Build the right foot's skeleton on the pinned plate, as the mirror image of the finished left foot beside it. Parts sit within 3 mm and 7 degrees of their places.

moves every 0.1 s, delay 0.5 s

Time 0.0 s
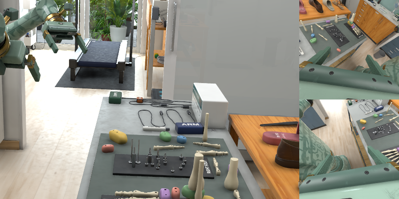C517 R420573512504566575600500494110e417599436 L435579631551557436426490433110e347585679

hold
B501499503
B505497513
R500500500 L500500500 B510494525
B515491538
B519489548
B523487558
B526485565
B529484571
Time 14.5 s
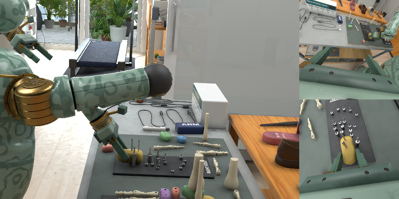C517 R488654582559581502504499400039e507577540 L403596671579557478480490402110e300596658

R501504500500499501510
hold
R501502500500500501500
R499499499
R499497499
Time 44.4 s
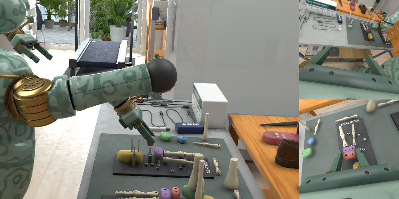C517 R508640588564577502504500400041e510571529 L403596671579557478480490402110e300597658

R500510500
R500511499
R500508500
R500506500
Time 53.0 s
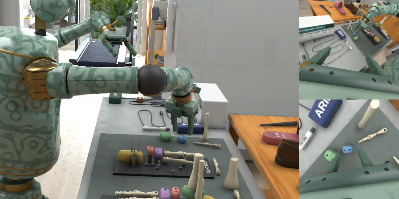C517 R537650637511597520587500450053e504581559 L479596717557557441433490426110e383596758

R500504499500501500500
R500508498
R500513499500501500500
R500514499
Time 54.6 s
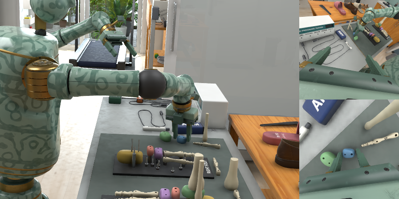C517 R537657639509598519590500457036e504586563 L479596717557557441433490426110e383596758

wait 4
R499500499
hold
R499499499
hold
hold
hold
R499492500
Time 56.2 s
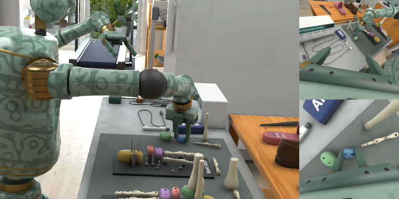C517 R537657638509598519590500457036e504586563 L479596717557557441433490426110e383596758

R493489485500518500500
R492490484500519500500
R492490484500519500500
R492491484500519500500
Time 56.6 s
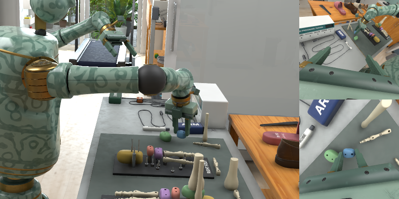C517 R536651637510598518586500450036e504582561 L479596717557557441433490426110e383596758

R492491484500519500500
R491491484500519501500
R491492484500519501500
R491492484500519500500
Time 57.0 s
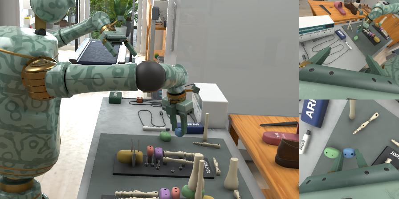C517 R533647630515598515570500428036e503578554 L479596717557557441433490426110e383596758

R492492483500519500500
R492492484500519500500
R492493484500519500500
R491493484500519501500
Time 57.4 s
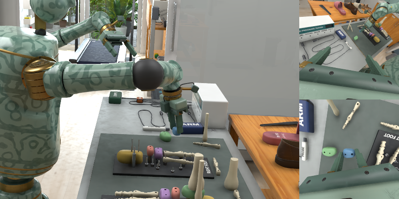C517 R530643623518598510547500412036e502575549 L479596717557557441433490426110e383596758

R491493484500519501500
R491493484499519500500
R491494484499519500500
R491495484500519500500
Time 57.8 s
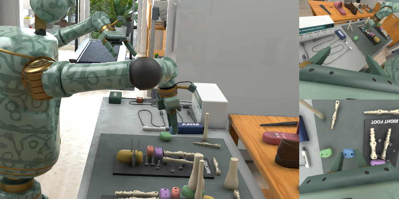C517 R527640616521598505520500402036e500573544 L479596717557557441433490426110e383596758

R491495484500519501500
R491495483500519501500
R490495484500519500500
R490495484500519500500e495495492
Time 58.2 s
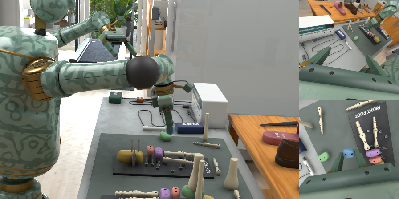C517 R523637609521598498491500400036e498572539 L479596717557557441433490426110e383596758

R491496484500519500500
R491497484500519501500
R490498484500519501500
R490498483499519500500
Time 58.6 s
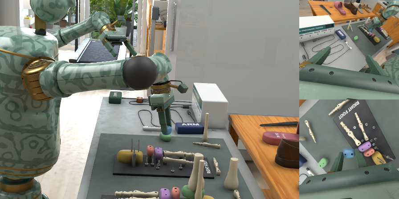C517 R520636602519598493464500407036e496571535 L479596717557557441433490426110e383596758

R491499484499518500500
R491500484500519500500
R491501484500519500500
R490502484500519501500
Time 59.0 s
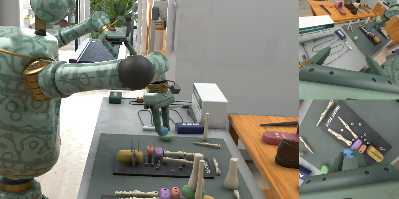C517 R516634595516598488439500421036e494570531 L479596717557557441433490426110e383596758

R490504485500519501500
R490507485500519500500
R491512485500518500500
R492517486500516500500
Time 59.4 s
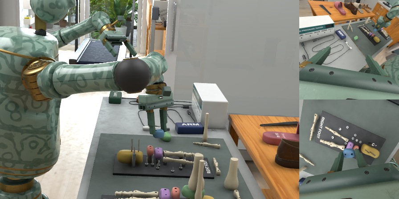C517 R513634588513598483419501441036e492571526 L479596717557557441433490426110e383596758

R494519491499511500500
R497518495499505500500
R499512498500502500500
hold
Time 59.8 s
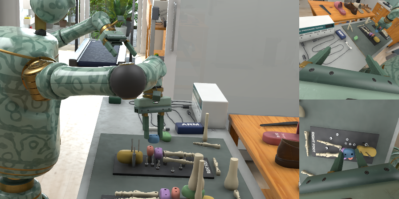C517 R509636581507598481406500466036e489574522 L479596717557557441433490426110e383596758

hold
hold
R500501500500499500504
R501503500501499501500
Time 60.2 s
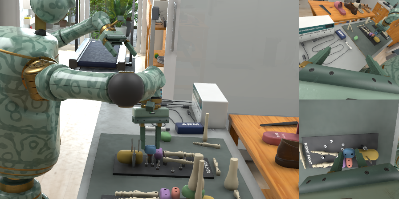C517 R507644578504598479402500479036e488578519 L479596717557557441433490426110e383596758

R500506500
R500508500
R499510500
R500510500
R500510500
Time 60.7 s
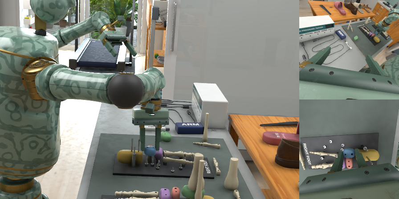C517 R507645578504598480402500479036e488579519 L479596717557557441433490426110e383596758

R500510500
R499508500
R500506500
R500504500
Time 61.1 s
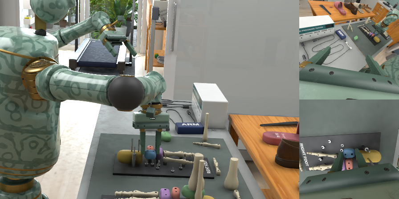C517 R507648578503598480402499479036e489581519 L479596717557557441433490426110e383596758

hold
hold
R500502500500500500510
R500502500500500500505
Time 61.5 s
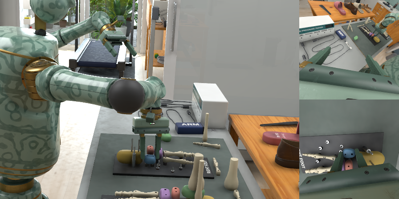C517 R507652578503598480402499479036e489583519 L479596717557557441433490426110e383596758

hold
hold
R498495501
R498485501e498491498
R498476501e497486498
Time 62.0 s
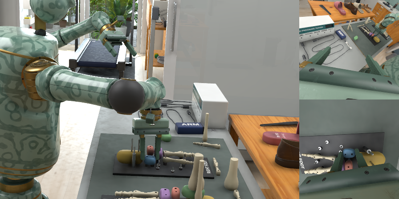C517 R508652578504598480402500479044e489583519 L479596717557557441433490426110e383596758

R499473501
R506477495500501500500
R517481486500502500500
R527484478500502500500
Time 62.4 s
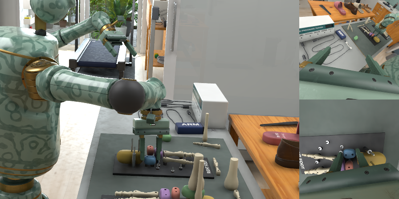C517 R507652578503598480402499478040e489583519 L479596717557557441433490426110e383597758

R535485472500502500500
R539487468500502499500
R541490467500503499500
R541492466500503500500
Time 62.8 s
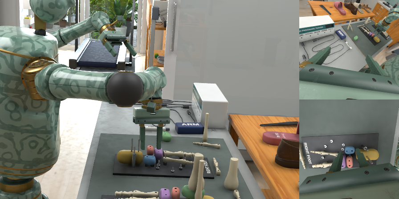C517 R508643577504598480402499479041e488578518 L479596717557557441433490426110e383596758

R541493467499503500500
R542496467499503499500
R542498466
R542501466499502499500
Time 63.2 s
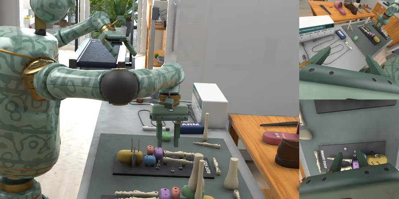C517 R522636567503598480402499482041e484576514 L479596717557557441433490426110e383596758

R542505466499503499500
R541510468499503499500
R539515469499502499500
R534523473499502498500
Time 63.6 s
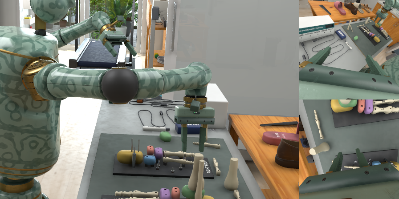C517 R541634553502598480401499487041e485575515 L479596717557557441433490426110e383596758

R526531480
R517532487499501499500
R508526494
R502518499
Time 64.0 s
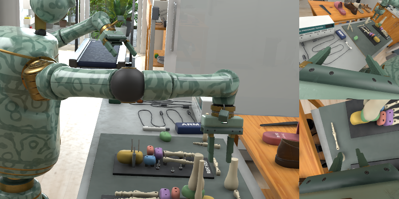C517 R559636539501598480400499491041e491577523 L479596717557557441433490426110e383596758

R500508500
hold
hold
hold
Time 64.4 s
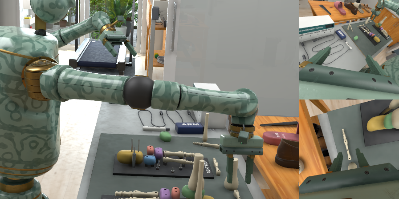C517 R570647531501598480400499493041e498585534 L479596717557557441433490426110e383596758

hold
R501506502
R503512503500500499500
R502516502
R501515500
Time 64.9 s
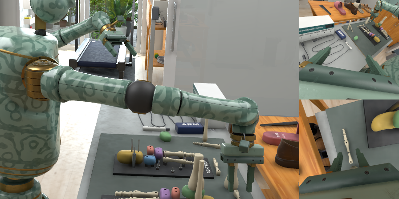C517 R571652531501598479400500493041e498588535 L479596717557557441433490426110e383596758

R500511500
R500506500
hold
hold
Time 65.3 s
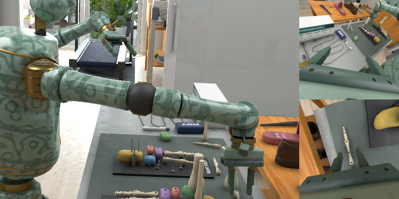C517 R572655531502598479400500493041e499589537 L479596717557557441433490426110e383596758

R499499500500500500460
hold
hold
hold
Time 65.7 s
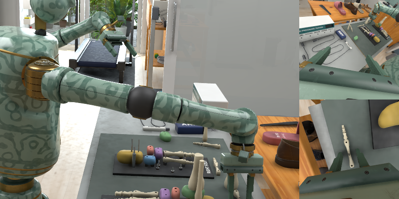C517 R572660531502598479400500493041e499592538 L479596717557557441433490426110e383596758

R500500500
hold
hold
hold
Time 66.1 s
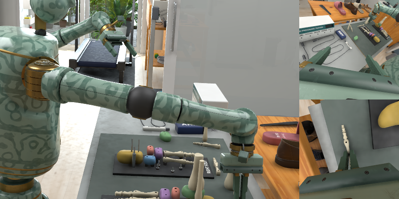C517 R572660532502598479400500493007e499592538 L479596717557557441433490426110e383596758

hold
R499487500
R499473500
R498458501500499500500
R496450503500497500500
R491447508500493500500
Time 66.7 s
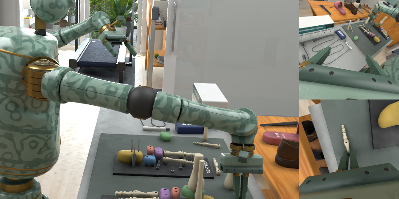C517 R572660531502598479400500493007e499592538 L479596717557557441433490426110e383596758

R485451513500489501500
R480463518500485501500e484474479
R477475522500482501500e482480478
R475487524500481501500
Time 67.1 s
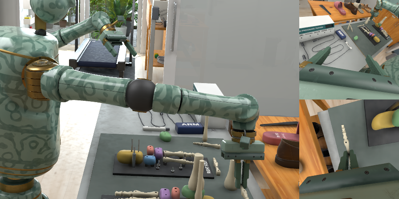C517 R572647532503598479400501492007e499586535 L479596717557557441433490426110e383596758

R475496524500480501500
R475502525501480501500
R476505525501480500500
R476508525500480500500
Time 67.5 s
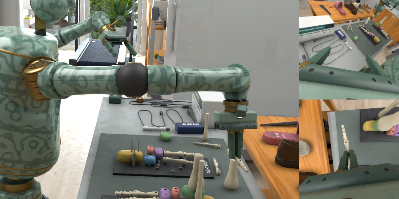C517 R565628538506598479404501474007e493574527 L479596717557557441433490426110e383596758

R475511524500480501500
R476514524500480501500
R476516524500480500500
R475517524501481500500
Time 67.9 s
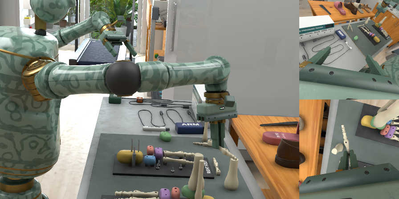C517 R554627548511598482415500447007e487571519 L479596717557557441433490426110e383596758

R475517524501481501500
R476519524500480501500
R476520524500480500500
R477521523500482500500
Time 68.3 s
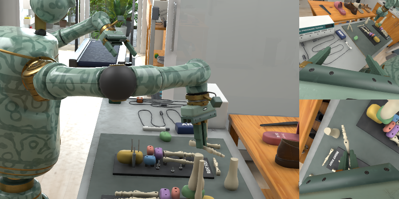C517 R544632558516598485434500425007e484573514 L479596717557557441433490426110e383596758

R478520521500483500500e502503501
R483516517500487500500
R488511512501491500500
R494506506501495501500
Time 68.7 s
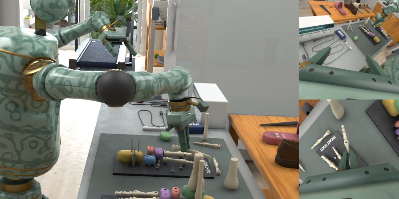C517 R533640568519598491459499409007e482576512 L479596717557557441433490426110e383596758

R498501501
R500499499500500500500
hold
R500500500500500500504
